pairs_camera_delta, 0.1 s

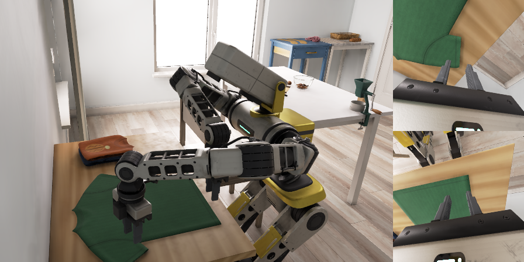R 49 194 1051, -5 89 45, 35 44 -83, 36. L -169 271 883, -6 90 44, 67 36 -65, 36. Base. Camera 710, 3 -91 -41

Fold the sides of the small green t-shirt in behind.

R: position x=+9 y=+30 z=+3 | L: position x=-10 y=+23 z=+10 rotation rx=+0.4 ry=-3.4 rz=-0.8 | base forward=+0 left=+0 turn_left=+0.0
